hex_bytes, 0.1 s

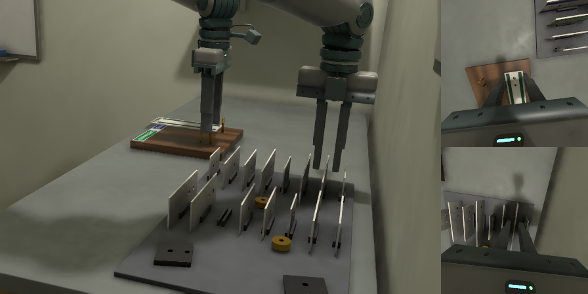R 207 276 819, 0 100 0, 96 0 -28, 22. L -6 272 1027, 0 100 1, -26 1 -96, 50. Base. Camera 338, 2 30 95, 100 -6 0

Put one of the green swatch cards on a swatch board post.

8007FE824800800800D347FA800847800800800A8C800800800
